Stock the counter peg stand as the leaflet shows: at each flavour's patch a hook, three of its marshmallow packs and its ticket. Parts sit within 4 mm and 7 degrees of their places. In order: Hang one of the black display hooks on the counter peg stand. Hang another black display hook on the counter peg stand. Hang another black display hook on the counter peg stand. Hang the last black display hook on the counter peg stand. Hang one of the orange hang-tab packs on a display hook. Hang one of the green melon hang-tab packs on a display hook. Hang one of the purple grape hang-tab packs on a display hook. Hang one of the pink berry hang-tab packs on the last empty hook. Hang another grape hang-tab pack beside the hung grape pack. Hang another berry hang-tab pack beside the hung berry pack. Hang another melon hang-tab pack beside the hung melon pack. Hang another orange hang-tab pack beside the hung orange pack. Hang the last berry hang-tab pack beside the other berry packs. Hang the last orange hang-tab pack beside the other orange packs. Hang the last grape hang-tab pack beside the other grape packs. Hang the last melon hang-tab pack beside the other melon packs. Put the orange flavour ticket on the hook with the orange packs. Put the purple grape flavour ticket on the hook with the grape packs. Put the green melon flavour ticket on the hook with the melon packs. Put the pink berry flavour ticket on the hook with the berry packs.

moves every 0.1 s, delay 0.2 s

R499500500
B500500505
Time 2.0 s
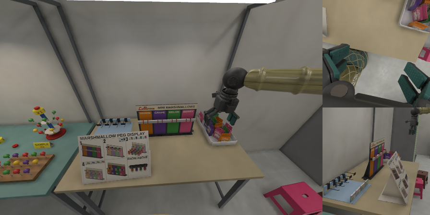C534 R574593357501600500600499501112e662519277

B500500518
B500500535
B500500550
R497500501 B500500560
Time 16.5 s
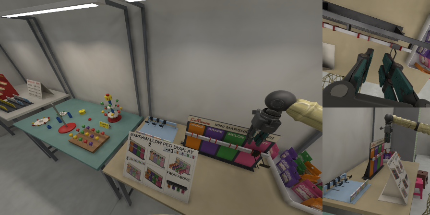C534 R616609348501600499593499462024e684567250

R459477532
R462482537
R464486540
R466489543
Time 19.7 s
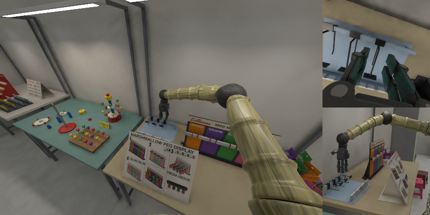C534 R505656445500600499593500463040e579556359

R501508500501500500484
R501515500
R500519500
R499518500
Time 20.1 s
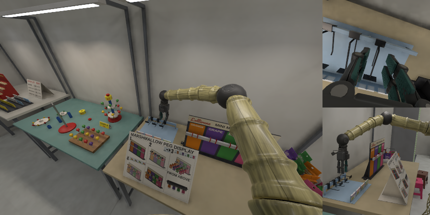C534 R505660445500600500593500463026e579557359

R500515500
R500511500e500508501
R500506500e501507501
hold
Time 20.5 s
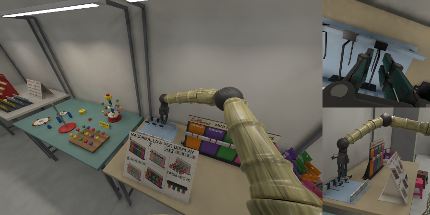C534 R505666445500600500593500464024e578561360

hold
R500499500500500500476
hold
hold
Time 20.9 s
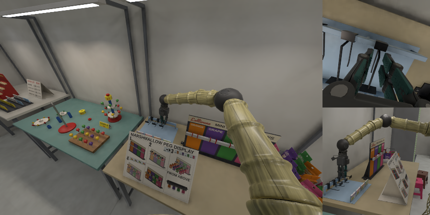C534 R505667445500600500593500463023e578562360

hold
R500498499
R500491499
R499483499
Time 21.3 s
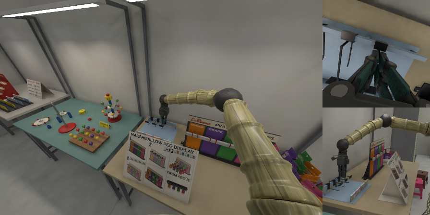C534 R505667445500600500593500463003e578561360

R500480498
R502481494
R506477483e519480492
R510472471e527474489
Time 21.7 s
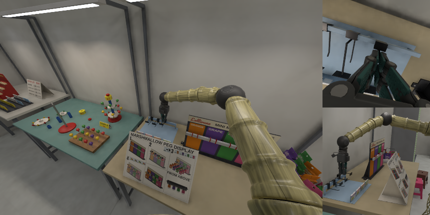C534 R506659444500600500593500463003e580556359

R513469462e532469485
R515470458e534469482
R515472456e533470480
R515474455e532472479
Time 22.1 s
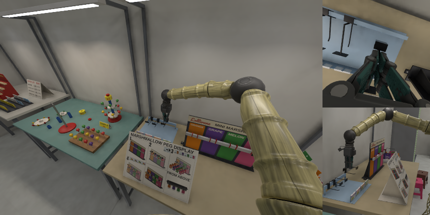C534 R511647429500600501593501463003e593543352

R516474454e531474478
R516474455498500500500e530476477
R516475455e530478475
R517476455e530479474
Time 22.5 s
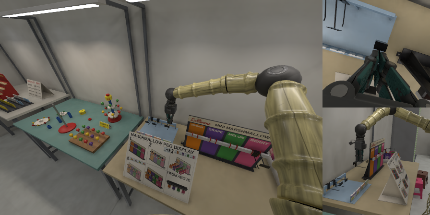C534 R518636410500600501593501463003e608531342

R519476455e531481472
R520475455e530482471
R522476457e532485469
R525477459e533489468
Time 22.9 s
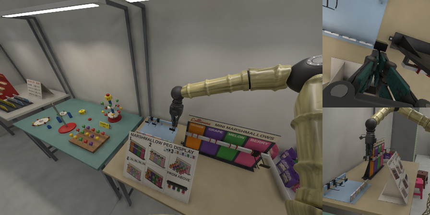C534 R526625390500600500593501463003e621522330

R532481464e537495465
R540486469e540500463
R546491473e541506462
R548495476e541511461
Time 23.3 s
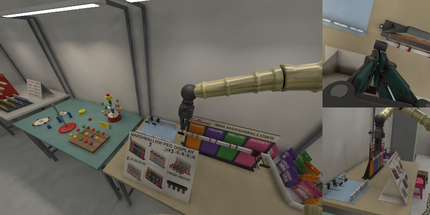C534 R540617375500600500593501463003e638519314

R549497477e541515459
R549498478e539518458
R549498479e537521457
R549499480499501499500e536525456
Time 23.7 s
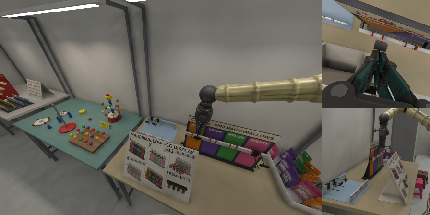C534 R561615364499600500593501463003e656526296

R550500480e534529455
R550501480e532533454
R551501480e530537452
R549502482e526542455
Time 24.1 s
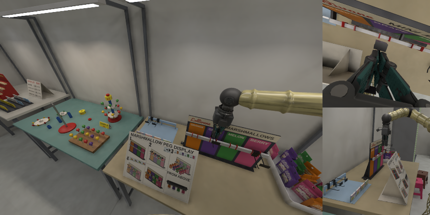C534 R583615356499600500593500462003e672539276

R545505484
R540508487
R530509492
R518508497
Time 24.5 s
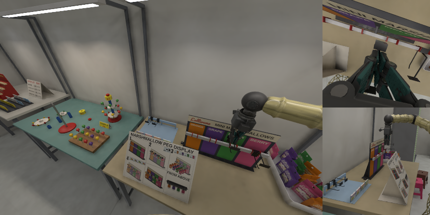C534 R603617349499600500593500462003e681557257

R508505499499500499500
R502501500
hold
hold
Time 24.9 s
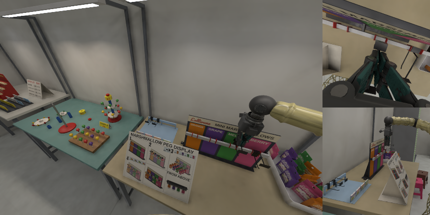C534 R608619348500600499593499462003e683562254

R501507502
R502513503
R501514503
R500513502
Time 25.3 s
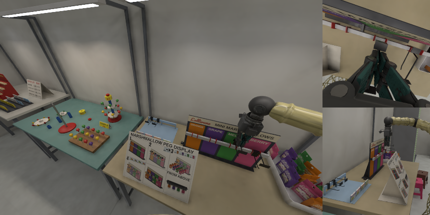C534 R608622349500600498593499462003e683562254

R500512503
R501511503
R500512502
R500514502
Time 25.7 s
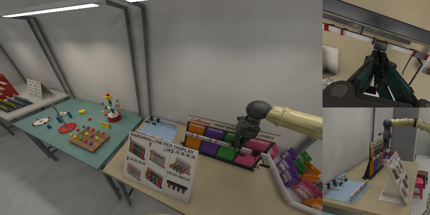C534 R609627350500600498593499462003e683562256

R500514500
R500510500
R500505500
hold
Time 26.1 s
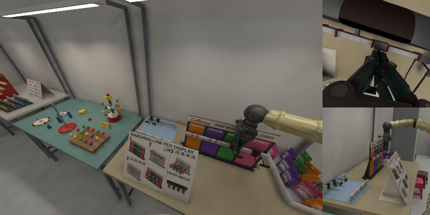C534 R609633350500600499593499462003e683563256

hold
R500500500500500499518
hold
hold
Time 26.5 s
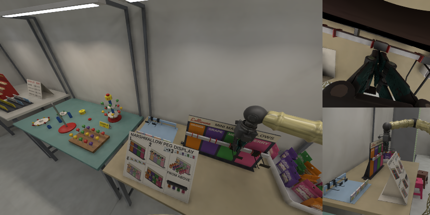C534 R609633350500600498593499462011e682563256

hold
R499499499
R499492500
R498484500
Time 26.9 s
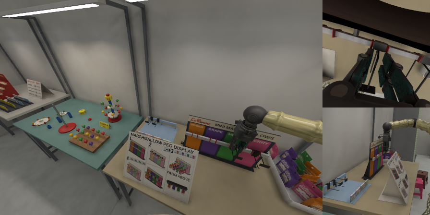C534 R609633350501600499593499462024e682563256

R493481502
R486484505
R471488511
R457492516e483462540
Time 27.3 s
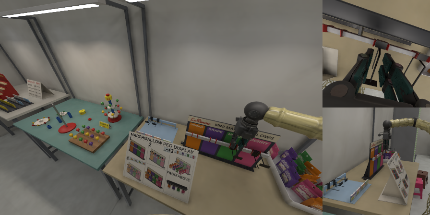C534 R606627351501600499593499462024e681558259

R450495518
R448498518
R448499519501500501500
R448500519501500501516e469473547
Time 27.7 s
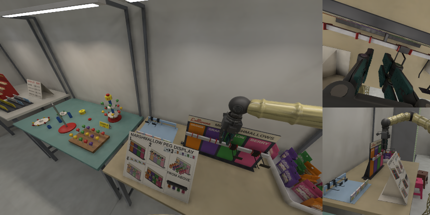C534 R586625358502600498593498463024e671540278

R449501519e466478547
R448502520e464480546
R449502520e462483544
R449503521e460486543
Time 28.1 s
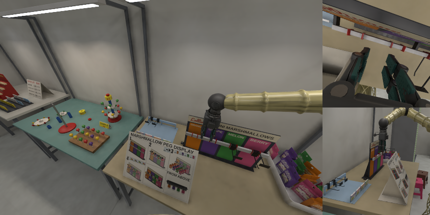C534 R564625366501600499593498463040e655529299

R449504521e458489542
R450504522e458492539
R451505525501500501500e457495538
R452507527e457500536
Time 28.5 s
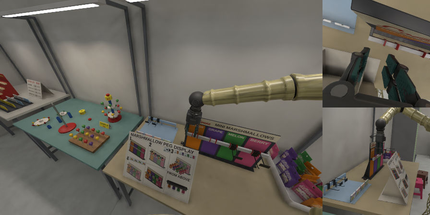C534 R542627375501600498593498463040e637523318

R457511532e458505535
R463513538e461509532
R468514543e462513531
R471515545e464516528
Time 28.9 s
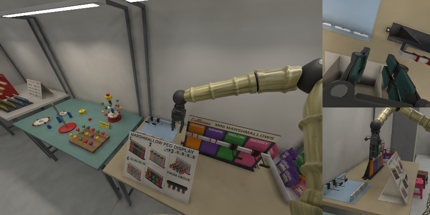C534 R523632389501600499593499463040e618525333

R473514546e465518526
R474515547e465520525
R475514548e464521524
R476514548e463522522
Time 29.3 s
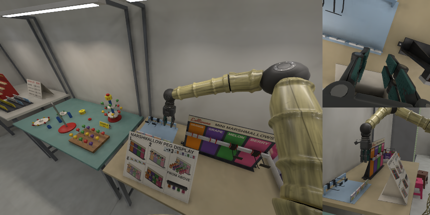C534 R510638408500600498593499463040e602533346

R477515548e463524520
R477516548e462527519
R477516548502499500500e460529518
R477517547e457530516
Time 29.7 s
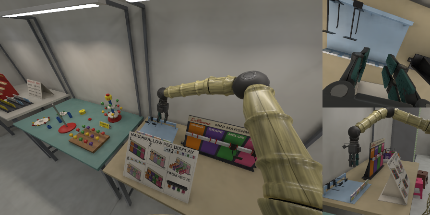C534 R499645429500600498593499463040e584544355

R480519543e459531513
R483520538e462531510
R489517527
R493513516
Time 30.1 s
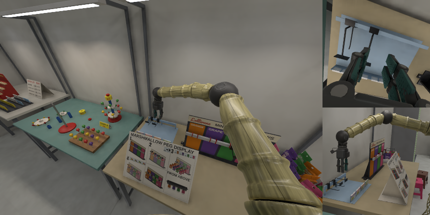C534 R490653447500600498593499464040e566558361

R498507507
hold
hold
hold
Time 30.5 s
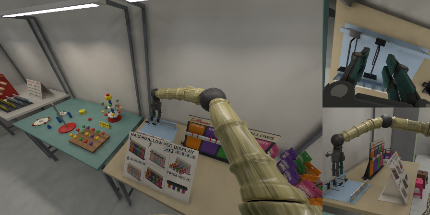C534 R488657451500600499593499464040e561562362

R501507501501500500484
R501514501
R500518501
R500517501
